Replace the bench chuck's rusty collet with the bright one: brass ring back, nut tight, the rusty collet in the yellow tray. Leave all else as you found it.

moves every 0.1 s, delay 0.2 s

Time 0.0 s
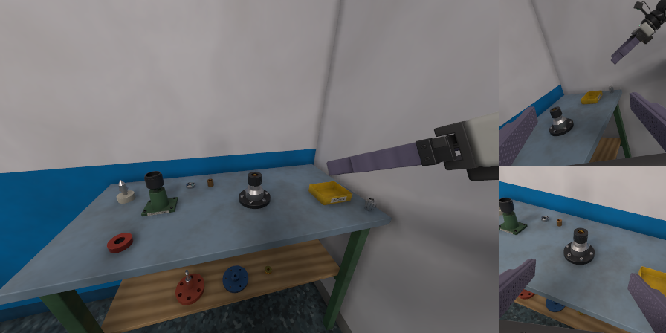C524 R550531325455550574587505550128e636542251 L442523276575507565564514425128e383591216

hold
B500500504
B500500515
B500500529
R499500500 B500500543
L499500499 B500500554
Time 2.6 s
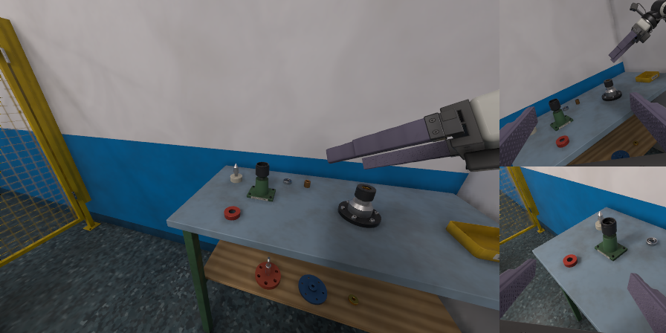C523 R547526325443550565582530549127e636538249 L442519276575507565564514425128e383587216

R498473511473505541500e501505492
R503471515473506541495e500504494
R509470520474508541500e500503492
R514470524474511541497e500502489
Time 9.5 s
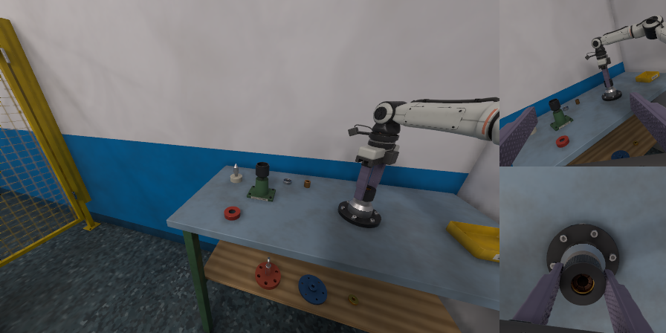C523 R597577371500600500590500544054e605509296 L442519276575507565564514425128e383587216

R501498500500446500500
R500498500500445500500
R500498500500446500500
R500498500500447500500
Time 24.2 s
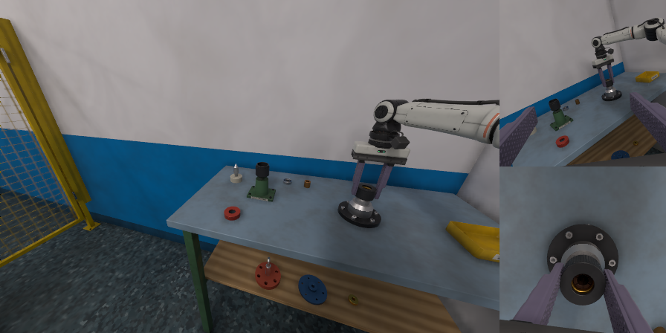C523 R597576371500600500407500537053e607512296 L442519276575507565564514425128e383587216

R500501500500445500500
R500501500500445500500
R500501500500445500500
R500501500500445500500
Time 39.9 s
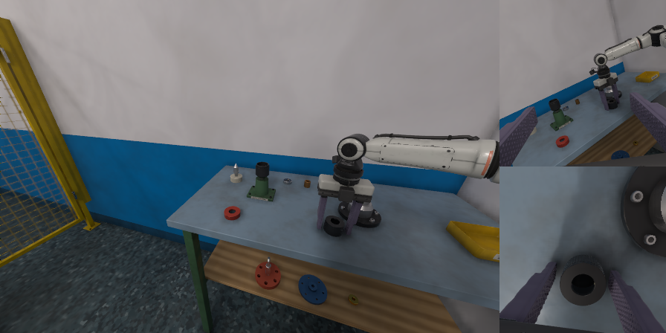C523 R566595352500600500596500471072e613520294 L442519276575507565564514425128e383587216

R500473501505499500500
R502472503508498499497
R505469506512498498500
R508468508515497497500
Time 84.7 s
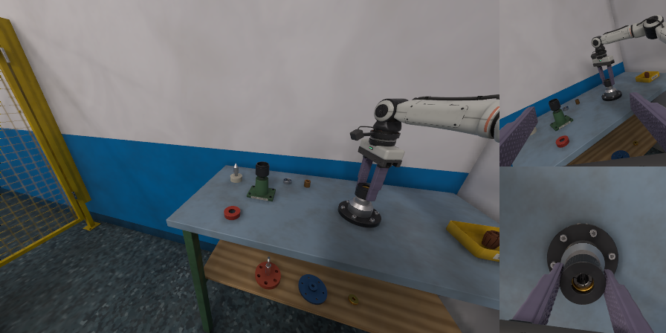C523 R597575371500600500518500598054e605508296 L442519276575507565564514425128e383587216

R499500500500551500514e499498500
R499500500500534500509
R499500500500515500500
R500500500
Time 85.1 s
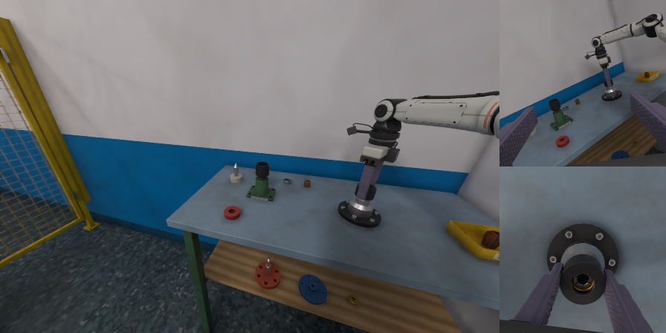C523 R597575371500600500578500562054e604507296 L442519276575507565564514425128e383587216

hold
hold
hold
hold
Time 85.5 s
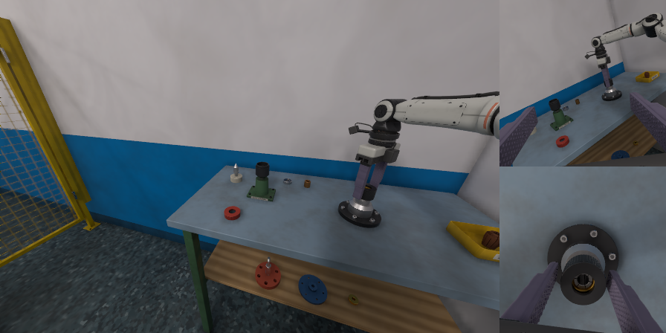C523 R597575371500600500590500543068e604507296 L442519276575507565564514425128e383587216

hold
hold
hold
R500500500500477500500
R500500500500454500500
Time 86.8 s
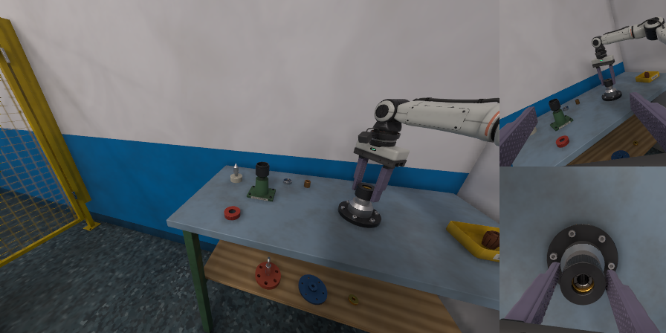C523 R597575371500600501465499594063e606511296 L442519276575507565564514425128e383587216

R500500500500445500500
R500500500500445500500
R500501500500446500500
R500500500500446500500
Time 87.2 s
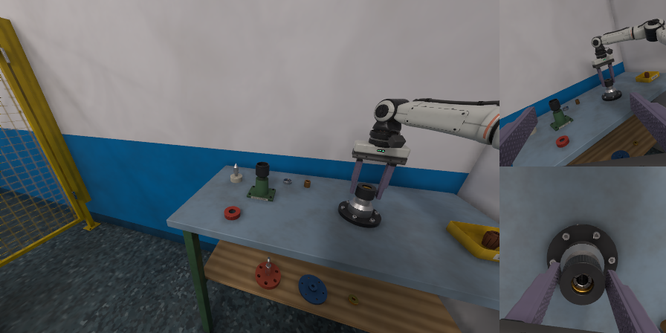C523 R597575371500600500407500537063e607512296 L442519276575507565564514425128e383587216

R500500500500445500500
R500500500500445500500
R500500500500445500500
R500500500500446500500
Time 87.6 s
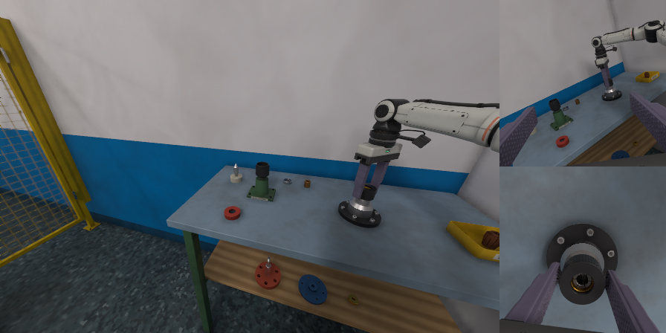C523 R597575371500600500410500456063e608514296 L442519276575507565564514425128e383587216

R501500500500446499500
R500500500501445500500
R500500500500445500500
R500500500500445500500
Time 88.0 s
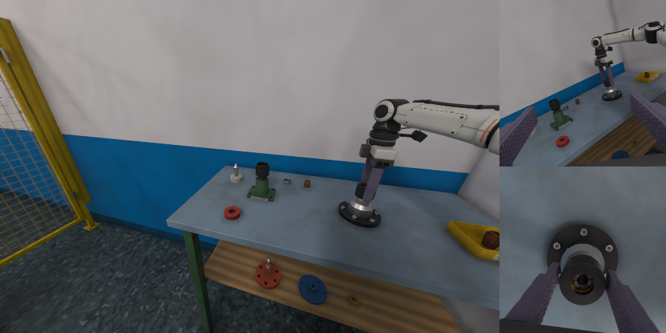C523 R597575371500600500462500408063e608515297 L442519276575507565564514425128e383587216

R499500500500445500500
R500500500500446500500
R500500500500446500500
R500500500500449500460
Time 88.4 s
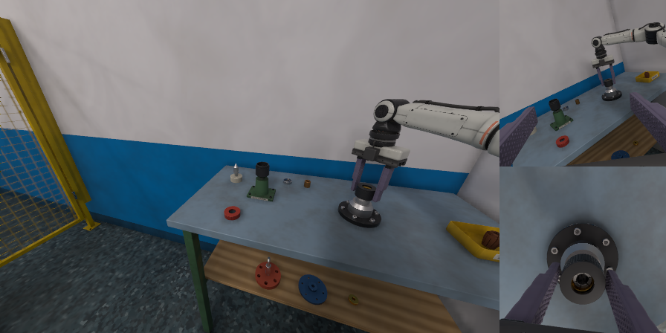C523 R597575370500600500552500415063e608516297 L442519276575507565564514425128e383587216

R500500500500465500460
R500500501501484500460
R501500500500495500500
R500500500500502500500
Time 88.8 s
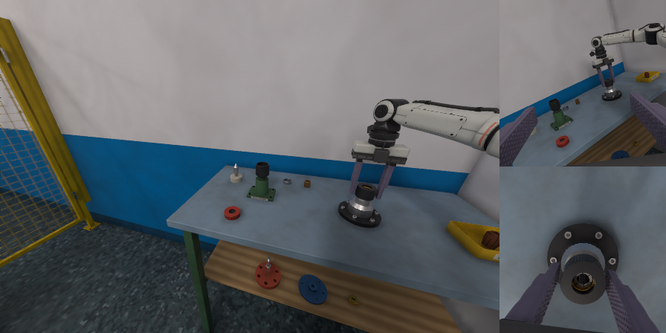C523 R597575371500600500592500461063e609517297 L442519276575507565564514425128e383587216

R500500500500523500490
R500500500500544500490
R500500500500553500490
R500500500500555500500
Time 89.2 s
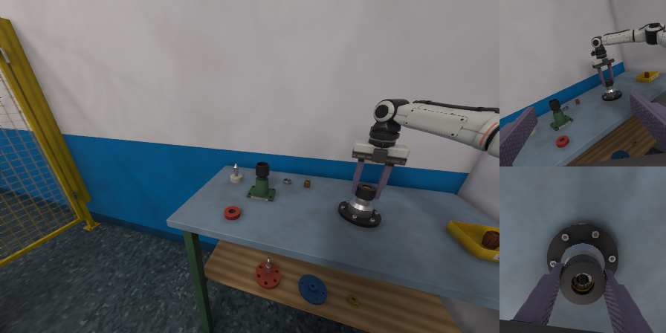C523 R597575371500600500587500450053e609517297 L442519276575507565564514425128e383587216

R500500500500555500500e500501501
R500500500500555500500
R500500500500555500500
R500500500500555500500
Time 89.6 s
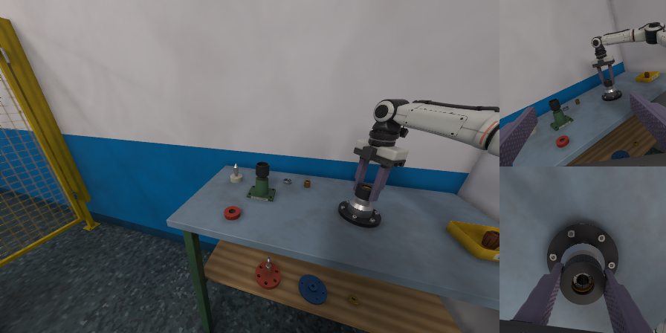C523 R597575371500600500523500403053e608516297 L442519276575507565564514425128e383587216

R500500500500555500500
R500500500500555500500
R500500500500555500500
R500500500500555500500
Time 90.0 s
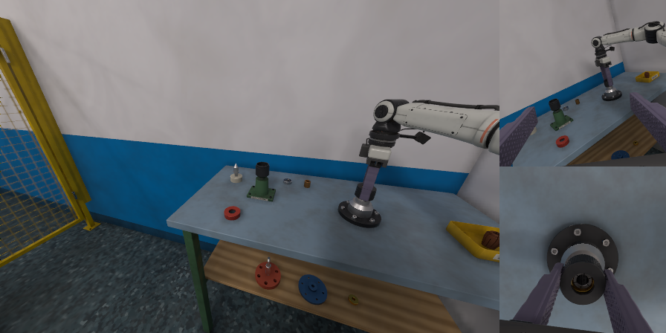C523 R597575371500600500435500424053e608515297 L442519276575507565564514425128e383587216

R500500500500555500500
R500500500500555500500
R500500500500555500500
R500500500500555500500
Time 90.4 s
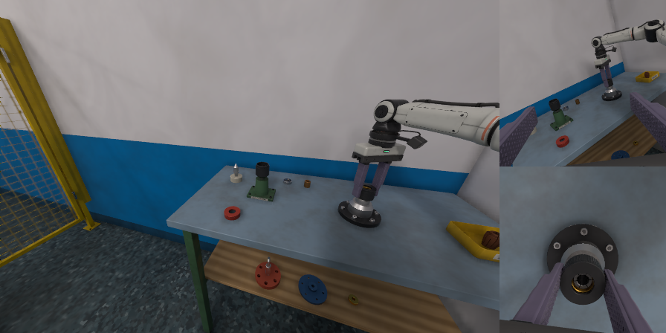C523 R597575371500600500400500498053e607513297 L442519276575507565564514425128e383587216

R500500500500555500500
R500500500500555500500
R500500500500555500500
R500500500500555500500
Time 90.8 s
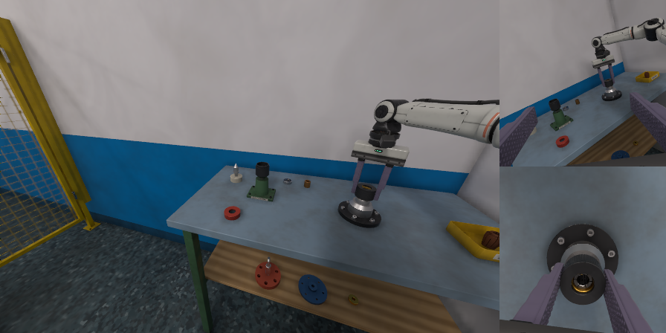C523 R597575371500600500431500572053e607512296 L442519276575507565564514425128e383587216

R500500500500555500500
R500500500500555500500
R499500500500555500500
R499500500500555500500
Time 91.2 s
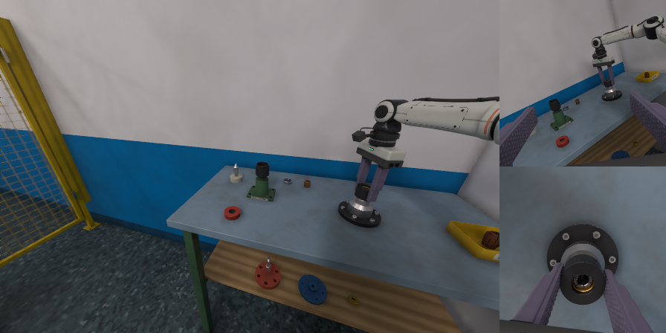C523 R597576371500600500507500600053e606509296 L442519276575507565564514425128e383587216

R500500500500555500500
R500500500500552500515
R500500500500534500510
R500500500500514500500
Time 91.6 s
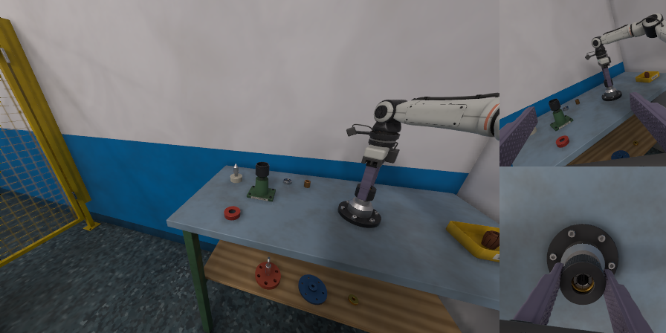C523 R597576371500600500572500569053e604507296 L442519276575507565564514425128e383587216

R500500500500504500500
hold
hold
hold
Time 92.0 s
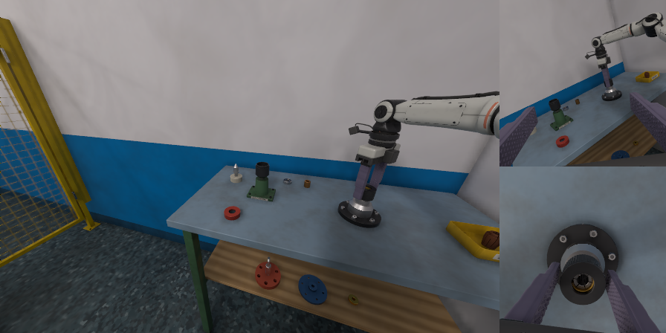C523 R597576371500600500590500543063e603506296 L442519276575507565564514425128e383587216

hold
R500500500500477500500
R500500500500454500500
R500501500500446500500
R500500500500445500500
R500500500500445500500
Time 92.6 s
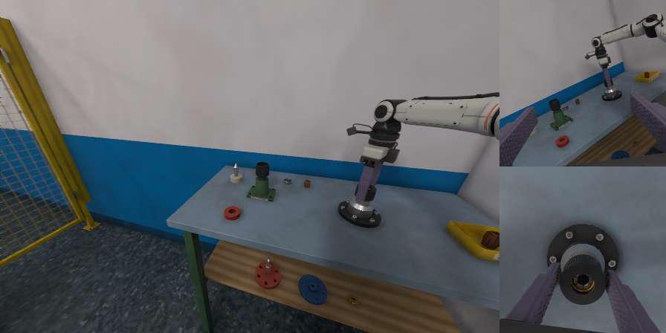C523 R597575371500600500571500571063e604507296 L442519276575507565564514425128e383587216

R500500500500445500500
R500500500499445500500
R500500500499446500500
R500500500500446500500
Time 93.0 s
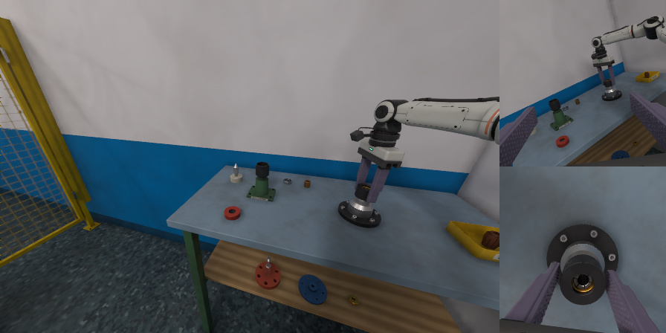C523 R597576371500600501495499600063e606510296 L442519276575507565564514425128e383587216

R500500500501445500500
R500500500500445500500
R500500500500445500500
R500500500500445500500
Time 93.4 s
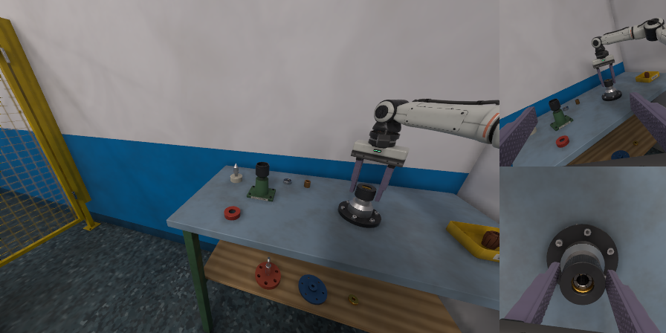C523 R597575371500600500423499564063e607512296 L442519276575507565564514425128e383587216

R500500499500446499500
R500500500500446500500
R500500500500445500500
R500500500500445500500
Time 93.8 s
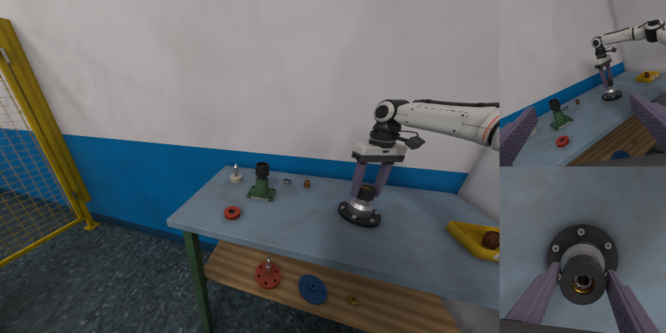C523 R597575371500600500401500486063e608513296 L442519276575507565564514425128e383587216

R500500500500445500500
R500500500500445500500
R500501500500446500500
R500500500501446500500
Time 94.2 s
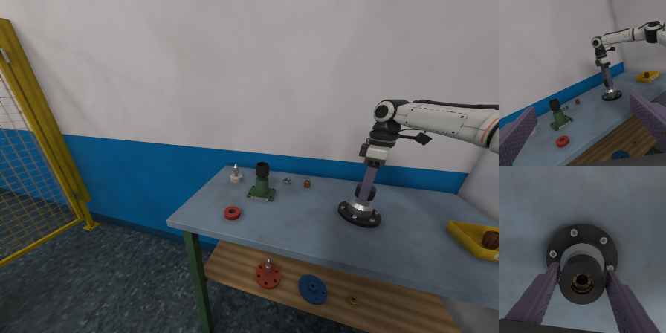C523 R597575371500600500444500417063e608515297 L442519276575507565564514425128e383587216

R500500500501445500500
R500500500500445500500
R500500500500445499500
R500500501500445500500
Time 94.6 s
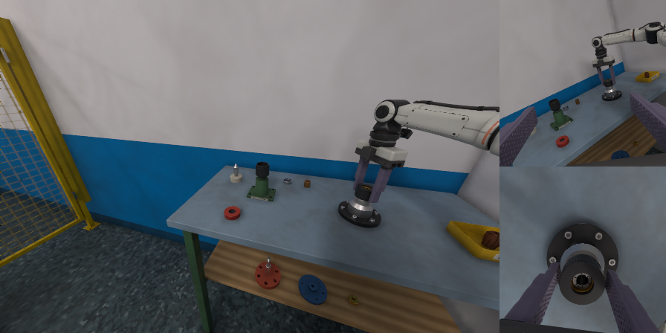C523 R597576370500600500512500401063e609516296 L442519276575507565564514425128e383587216

R500500500500449500460
R500500500500466500460
R500500500500484500460
R500500500500495500500
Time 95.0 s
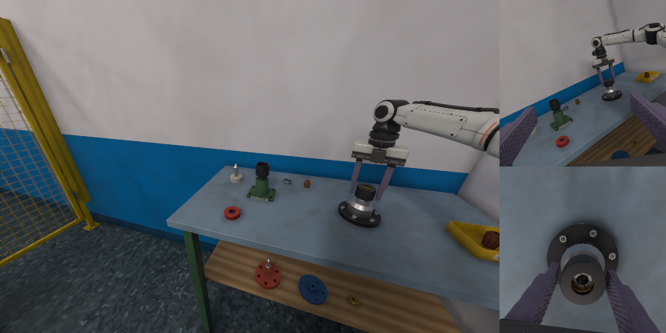C523 R597576371500600500582500442063e609517297 L442519276575507565564514425128e383587216

R500500500500503500490
R500500500500523500490
R500500500500544500490e501502500
R500500500500553500500
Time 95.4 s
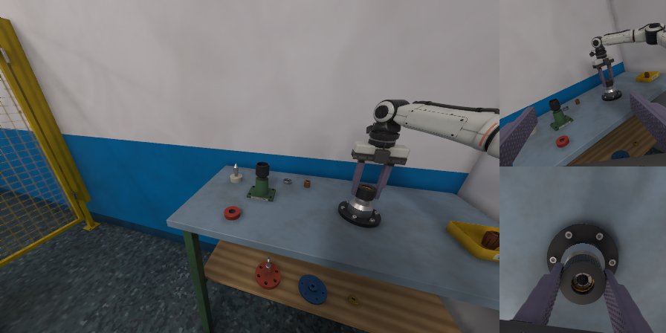C523 R597576371500600500592500461053e609517297 L442519276575507565564514425128e383587216

R500500500500555500500
R500500500500555500500
R500500500500555500500
R500500500500555500500
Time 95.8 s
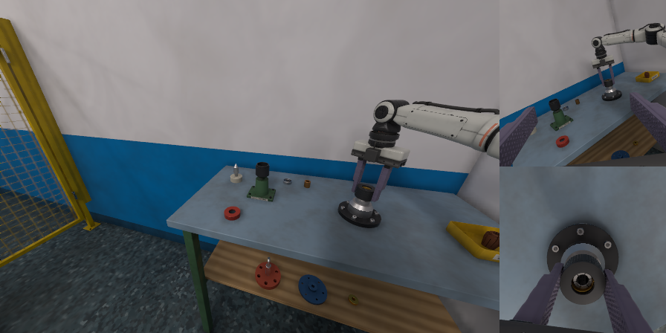C523 R597576371500600500551500414053e609517297 L442519276575507565564514425128e383587216

R500500500500555500500
R500500500500555500500
R500500500500555500500
R500500500500555500500
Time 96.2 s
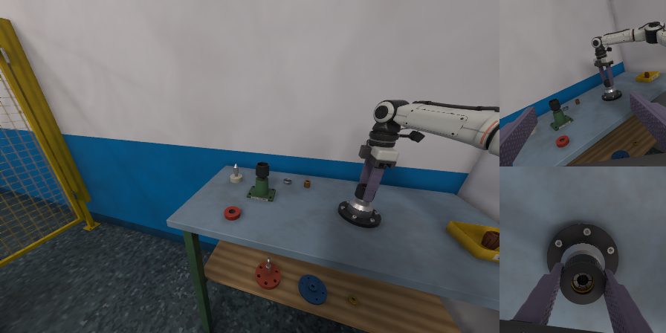C523 R597576371500600500461500408053e608515297 L442519276575507565564514425128e383587216

R500500500500555500500
R500500499500555500500
R500500499500555500500
R500500499500555500500
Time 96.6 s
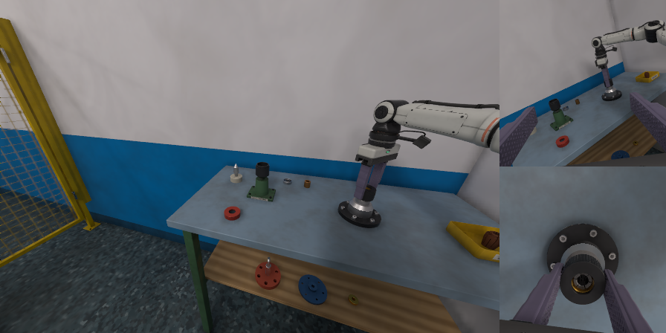C523 R597576371500600500409500458053e608514296 L442519276575507565564514425128e383587216

R500500499500555500500
R500500499500555500500
R499500499500555500500
R499500500500555500500
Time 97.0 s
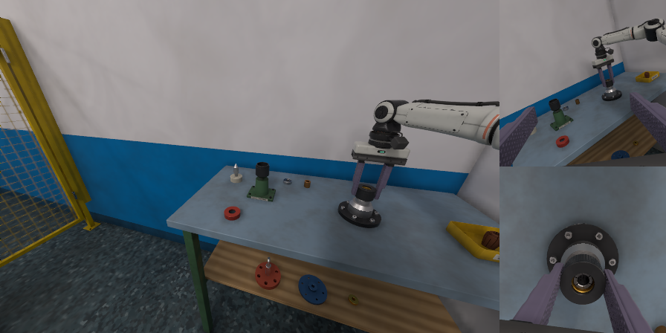C523 R597576371500600500408500539053e607512296 L442519276575507565564514425128e383587216

R499500500500555500500e499499500
R499500500500555500500
R499500500500555500500
R499500500500555500500
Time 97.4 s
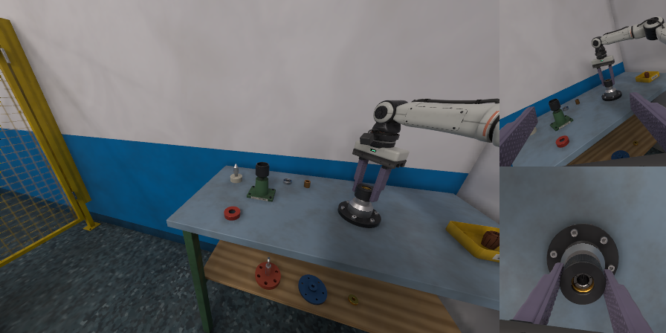C523 R597576371500600500477500597053e606511296 L442519276575507565564514425128e383587216

R499500500500555500500
R499500500500555500500
R499500500500551500514
R499500500500533500510
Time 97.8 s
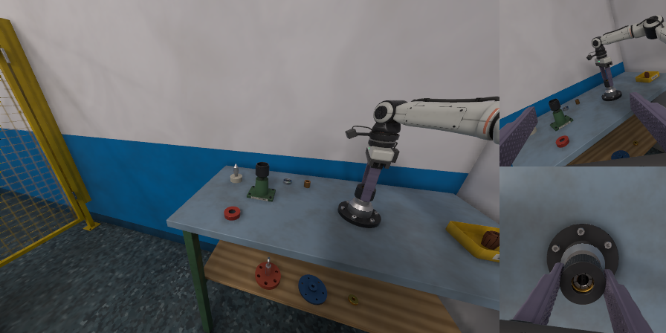C523 R597576371500600500548500588053e605509296 L442519276575507565564514425128e383587216

R499500500500514500500
R500500500500504500500
hold
R500500500500500500500
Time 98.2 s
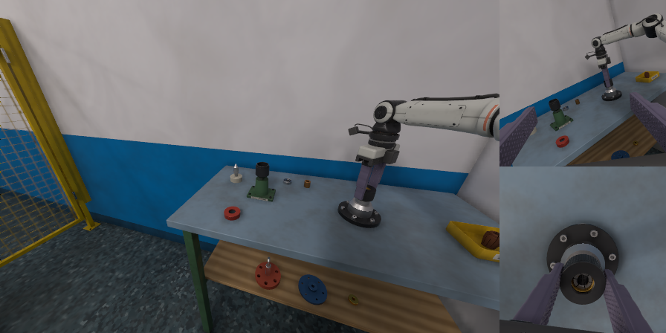C523 R597576371500600500590500543053e604507296 L442519276575507565564514425128e383587216

hold
hold
hold
R501500500500478500500
R501500500500457500500
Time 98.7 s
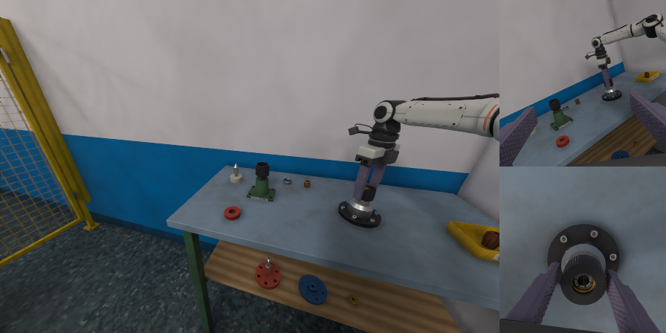C523 R597576371500600500591500543063e604507296 L442519276575507565564514425128e383587216

R500501500500450500500
R500500500500449500500
R500500500500449500500
R500500500500449500500
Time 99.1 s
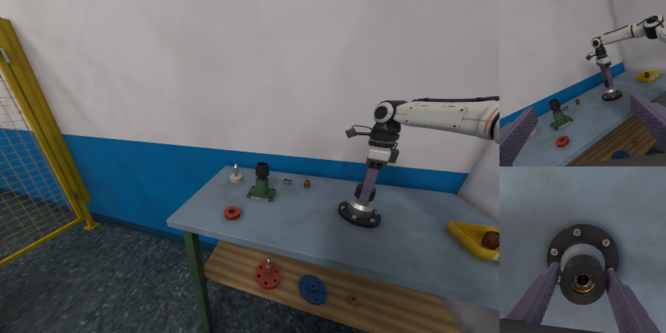C523 R597576371500600500550500587063e605509296 L442519276575507565564514425128e383587216

R500500500500449500500
R500500500500449500500
R500500500500449500500
R500501500500450500500
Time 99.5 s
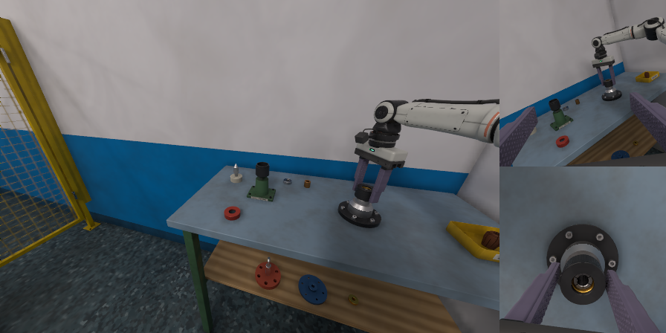C523 R597576371500600500475500597063e606511296 L442519276575507565564514425128e383587216

R500500500500450500500
R500500500500449500500
R500500500500449499500
R500500500500449499500
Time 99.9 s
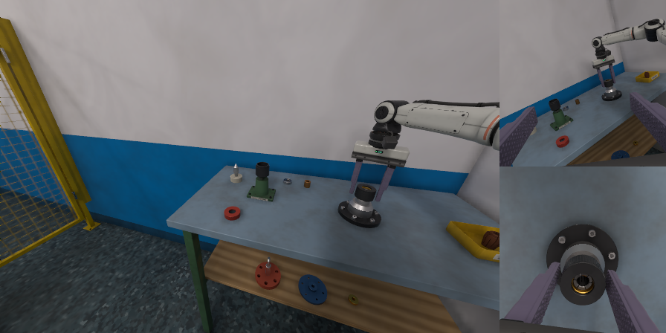C523 R597576371499600500415499552063e607513296 L442519276575507565564514425128e383587216

R500500500500449500500
R500500500500449500500
R500500500500449500500
R500500500500449500500
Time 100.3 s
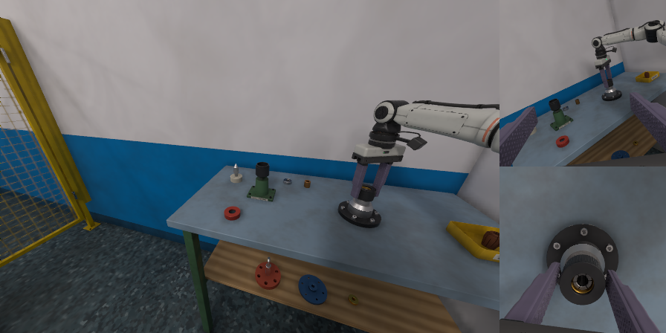C523 R597576371500600500403500477063e608514296 L442519276575507565564514425128e383587216

R500500500500449500500
R500500500500449499500
R500500500500450500500
R500500500500453500460
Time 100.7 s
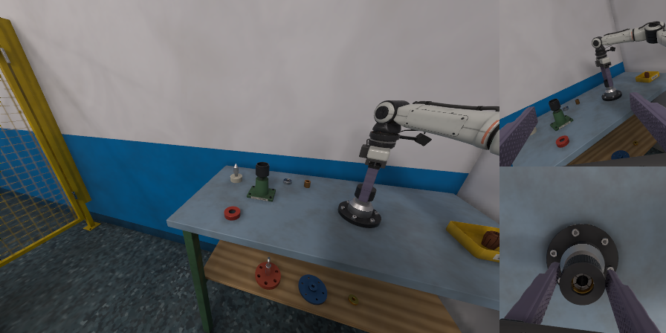C523 R597576371500600500446500416063e608515296 L442519276575507565564514425128e383587216

R500500500500468500460
R500500500500484500460
R500500500500495500460
R500500500500503500490
